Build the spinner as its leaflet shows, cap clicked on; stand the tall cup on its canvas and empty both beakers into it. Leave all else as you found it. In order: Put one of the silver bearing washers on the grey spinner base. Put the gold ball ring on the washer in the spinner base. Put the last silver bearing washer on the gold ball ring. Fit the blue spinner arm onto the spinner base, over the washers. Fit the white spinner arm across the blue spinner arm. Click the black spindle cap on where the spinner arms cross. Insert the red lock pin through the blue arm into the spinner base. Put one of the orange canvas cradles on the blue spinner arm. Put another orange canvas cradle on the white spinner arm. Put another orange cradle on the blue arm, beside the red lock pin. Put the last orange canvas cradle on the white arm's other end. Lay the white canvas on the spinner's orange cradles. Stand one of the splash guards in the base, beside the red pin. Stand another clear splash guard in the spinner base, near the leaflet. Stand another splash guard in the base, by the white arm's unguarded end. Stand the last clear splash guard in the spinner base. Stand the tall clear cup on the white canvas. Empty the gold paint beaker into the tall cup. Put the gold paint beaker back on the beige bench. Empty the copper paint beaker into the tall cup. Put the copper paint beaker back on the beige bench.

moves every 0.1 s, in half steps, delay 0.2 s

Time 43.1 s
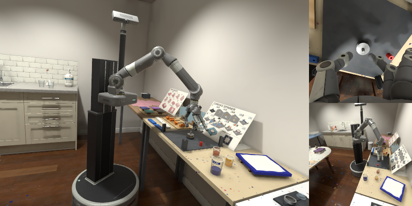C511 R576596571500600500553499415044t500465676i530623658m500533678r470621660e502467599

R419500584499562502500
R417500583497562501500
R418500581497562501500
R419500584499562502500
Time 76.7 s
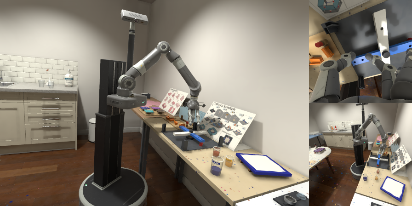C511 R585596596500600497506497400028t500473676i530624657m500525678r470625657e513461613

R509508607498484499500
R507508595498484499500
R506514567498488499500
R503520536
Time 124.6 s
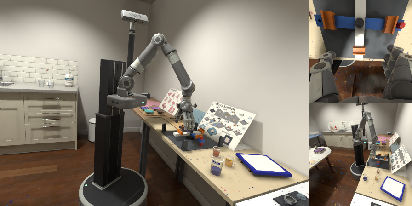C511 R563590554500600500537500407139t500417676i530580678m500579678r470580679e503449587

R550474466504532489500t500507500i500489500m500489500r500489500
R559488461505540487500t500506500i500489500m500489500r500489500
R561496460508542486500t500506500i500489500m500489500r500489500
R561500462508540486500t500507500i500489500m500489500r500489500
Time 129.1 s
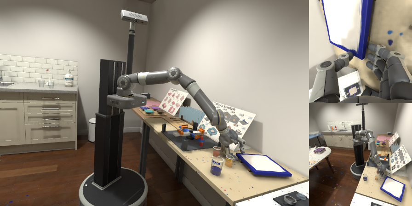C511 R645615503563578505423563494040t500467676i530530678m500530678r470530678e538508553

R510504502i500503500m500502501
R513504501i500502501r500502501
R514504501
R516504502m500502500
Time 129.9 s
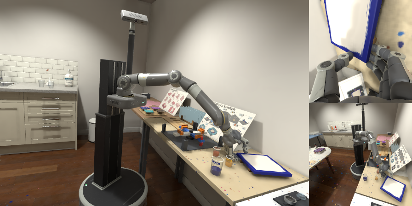C511 R651615504563578505422563494041t500467676i530531678m500531678r470531678e540514554

R502504501
R502504501500500500500t500504500i500501500m500497500r500497500
Rt500511500i500499500m500489500r500489500
Rt500511500m500489500r500488500
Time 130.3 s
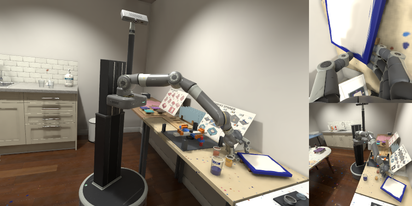C511 R652615504562578505422563494041t500467676i530531678m500531678r470531678e540514554

Rt500508500i500501500m500497500r500488500
Rt500501500i500500501m500498499r500501500
Rt500503499i500498500m500496499r500502500
Rt500506498i500496500m500493498r500502499
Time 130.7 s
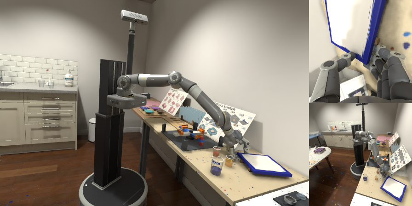C511 R652615504563578505423563494032t500473676i530530678m500528679r470519678e540514554

Rt500508497i500496499m500493498r500499499
R500500500
R498490499t500508497i500496499m500492498r500498499
R496478499501500498500t500507498
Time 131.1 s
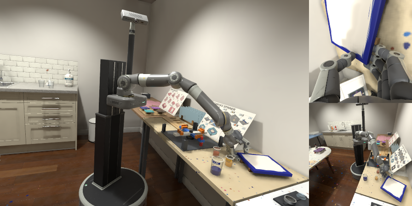C511 R652615504563578505423563494029t500474675i530528678m500527679r470521677e540514554

R496470499500500494500
R496472499502498490500e489470496
R498472499503496486500r500499500e487474484
R498472499505492483500i500498500m500495499e481478471
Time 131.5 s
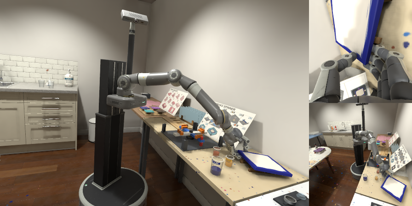C511 R651609504568573506427568494021t500479674i530525677m500523678r470519677e539509553

R499474497506490479500t500503500r500498501e480488460
R501476496509490478500i500498500m500496499r500498500e480498460
R503476497511490478500t500503500i500498500m500496499
R504478500511490478500i500497500m500496499r500498500
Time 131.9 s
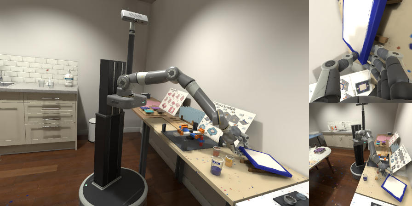C511 R652604503576563513437578494017t500480674i530524677m500521678r470518677e534506545

R505480498512490477500t500503499i500497499m500496499
R505482498511492478500i500496499m500496499r500498500
R503490497508494486500t500503499
hold
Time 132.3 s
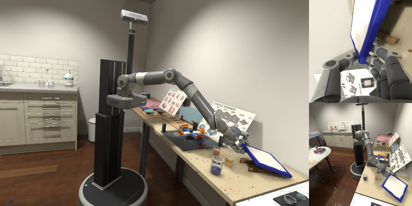C511 R653599503585548524452588497014t500481674i530522677m500519677r470516677e531509538

Rr500499500
hold
Rt500505499i500497499m500496499r500498500
Rt500512496i500493498m500492498r500495498
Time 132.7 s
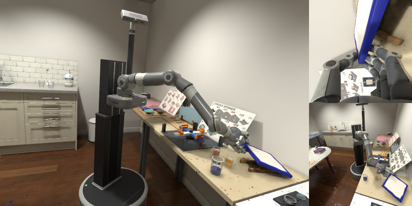C511 R653599503585546525453588497014t500482674i530522677m500518677r470515677e531511536

Rt500516494i500490497m500489497r500493497
R500498500498500499500m500489496r500494497
Rt500515494i500490497m500486496r500495499
Rm500485495
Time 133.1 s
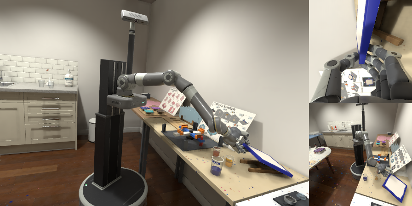C511 R653599503585546525453588497010t500485674i530520677m500519678r470509674e531511536

Ri500490497r500497500
R498498499t500515494m500484495
R493488497i500489497
R489476496
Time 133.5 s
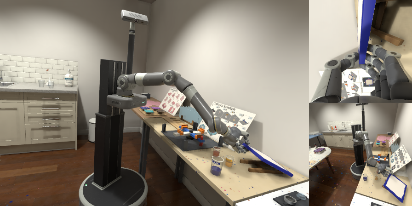C511 R653599503585546525453588497010t500485674i530519677m500519678r470506674e531511536

R491464496
R494460498t500516493i500489496m500484495r500499500
R498450499
R497446501
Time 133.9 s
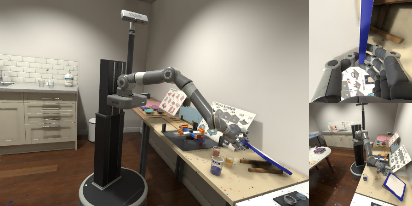C511 R652592502585546524453588497010t500485675i530519677m500518678r470505674e529504537

R500440500
R500442500
R500452500
R500464500
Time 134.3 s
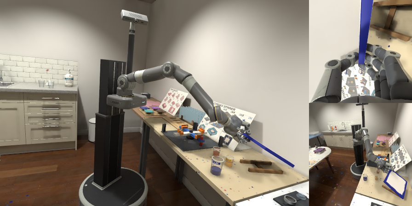C511 R651579502585546524453588497010t500485675i530519677m500518678r470504674e527496539

R502480501
hold
R500500500
hold
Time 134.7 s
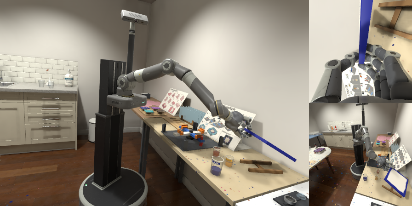C511 R652575502585547525453588497010t500485675i530519677m500518678r470504674e527494540

hold
hold
B498500500
B490500500
B478500500
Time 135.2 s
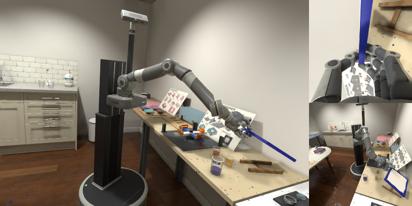C511 R651575502585547525453588497010t500485675i530519677m500518678r470504674e526494540

B467500500
B457500500
B449500500
B443500501
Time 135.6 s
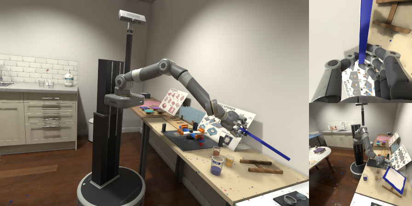C511 R642575508585547525453588497010t500485675i530519677m500518678r470504674e515494547

R497496501499502497500 B438500501
B435500500
B435500500
B437500500
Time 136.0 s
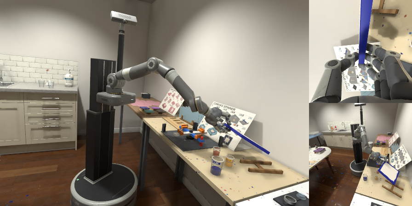C511 R620576522585546524453588497010t500485675i530519677m500518678r470504674e492493561

B440500500
B446500500
B454500500
B463500500
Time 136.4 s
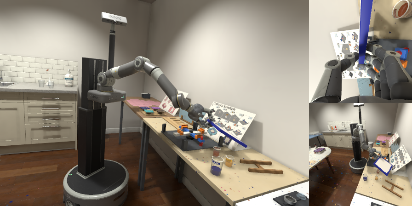C511 R595575538586546524453588497010t500485675i530519677m500518678r470504674e470493575

B473500500
B485500500
hold
hold
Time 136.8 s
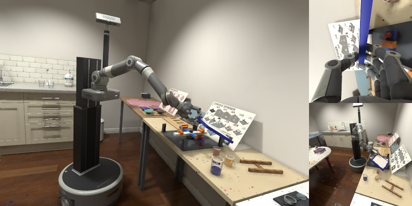C511 R584575545586546524453588497010t500485675i530519677m500518678r470504674e460493582

R501500498500498500500
Ri500488495m500484494
hold
hold
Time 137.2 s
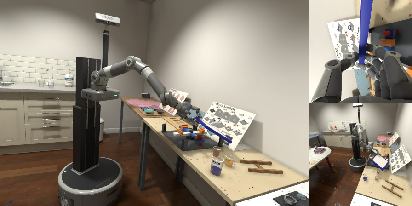C511 R585575545585546525453588497010t500485675i530519677m500518678r470504674e460494582

hold
hold
R483506515501494492500
R466514532503490486500
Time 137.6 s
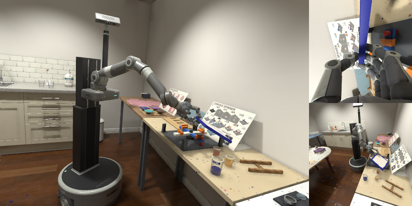C511 R585575545585546525453588497010t500485675i530518677m500518678r470504674e460494582

R450520545504486478500
R441522556505480472500
R431530565508476469500
R424534573509474467500
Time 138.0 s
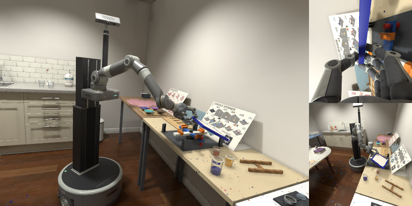C511 R577578552588535533464593496010t500485675i530518677m500518678r470504674e455492576

R421534574508474464500
R426536572509474467500
R443546557509478473500
R461554538506484481500
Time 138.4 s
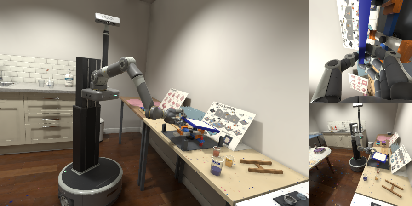C511 R560585568586512549488599497010t500485675i530518677m500518678r470504674e450500565

R479554520503490488500
R491542505
R497524501
hold
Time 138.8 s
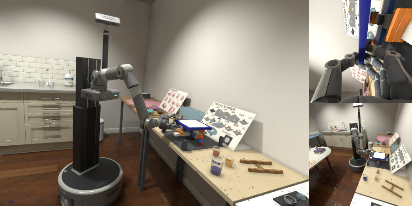C511 R553596575582500557499600500010t500485675i530518677m500518678r470504674e450513560

R499500502
hold
hold
hold
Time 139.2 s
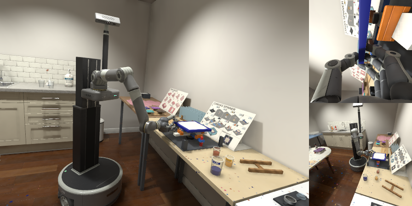C511 R553598576582500558499600500010t500485675i530518677m500518678r470504674e450514560

R498506499503500499500
R497514497503498497500
R497516497
R499512497501500498500
R500512500
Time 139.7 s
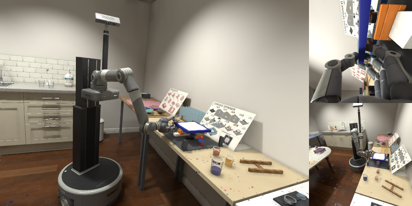C511 R553600575581499559500600502010t500485675i530518677m500518678r470504674e450518559

R500514500
R500512500
R500512500
hold
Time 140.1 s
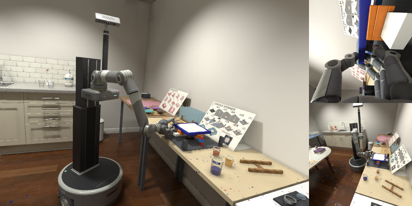C511 R553603575581499558500600502010t500485675i530518677m500518678r470504674e450520559

R500502500500500500500t500512495i500492497m500488496
Rt500504499i500497499m500496499
R500500500500500500500t500499500i500501500m500501500r500501500
R500500500t500498500i500502500m500502500r500502500
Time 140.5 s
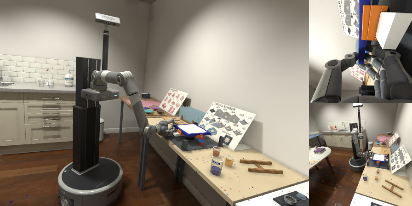C511 R553604575581499558500600502011t500484675i530518677m500518678r470504674e450521559

Rt500497499i500503500m500503500r500504500
Rt500496500i500504500m500504500r500505501
Rt500494500i500506501m500504500r500512503
Ri500504501m500502500r500513503
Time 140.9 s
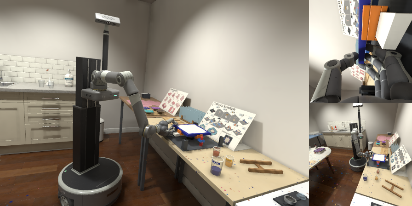C511 R553604575581499558500600502017t500481675i530521677m500522678r470507674e450521559

Ri500500501m500499500r500511503
Rm500499500r500507502
Rt500499500
Rt500499500
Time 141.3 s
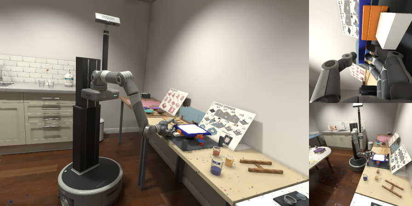C511 R553604575581499558500600502023t500477676i530524678m500523678r470519677e450521559

Rr500501500
Rr500501500
hold
R496500499
R479500487
R463498474e484490487
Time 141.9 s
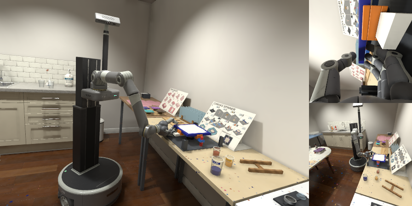C511 R552604575581499558500600502024t500476676i530523678m500523678r470522678e450521559

R455490467e482484486
R460476471e476474484
R474448483e480452492
R488422491t500504500i500496500m500495500r500496500
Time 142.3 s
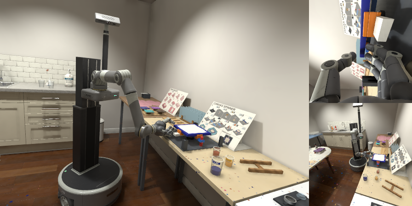C511 R544602569581499558500600502024t500476676i530523678m500523678r470522678e446517556

R496410499i500495500m500494500r500495500
R498412499t500504500i500495500
R501428498i500499500m500498500r500499500
R501448498t500507498i500497499m500496499r500496499
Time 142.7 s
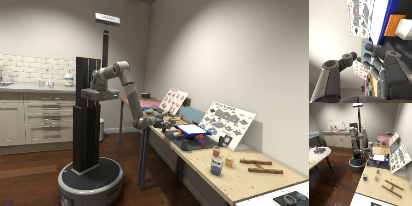C511 R542584568581499558499600502016t500479676i530519678m500518678r470518678e442501558

R502474501t500501500i500499500m500498500r500499500
Rt500505498i500496499m500497499r500496499
R500500500t500499501i500500501m500501500r500501500
Rm500502500
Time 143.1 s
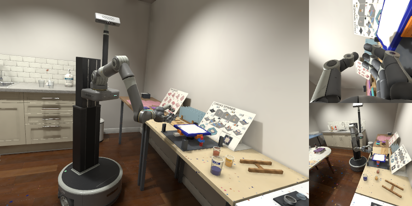C511 R542577568581499558500600502010t500482675i530517678m500515678r470516678e441496559

hold
B506500500
B515500500
B526500500
R503502499 B537500500
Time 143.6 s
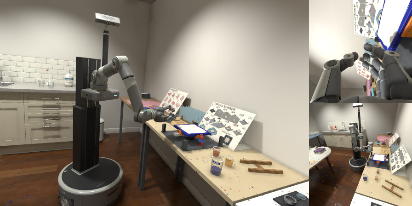C511 R543576567581499558500600502012t500481676i530517678m500517678r470517678e443496557

B546500500
B553500500
B559500500
B563500500
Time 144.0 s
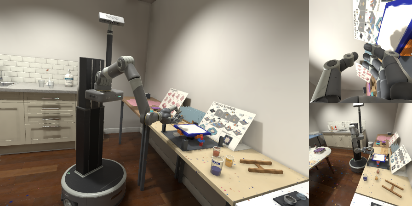C511 R558577558581499558500600502013t500481676i530517678m500517678r470517678e459496547

B566500500
B567500500
B565500500
B561500500
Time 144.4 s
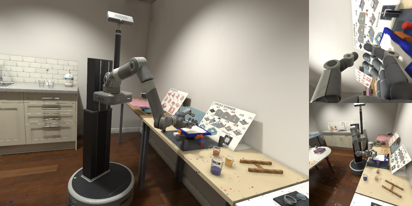C511 R582577542581499558500600502013t500481676i530517678m500517678r470517678e484496532

B555500501
B548500501
B540500500
B531500500
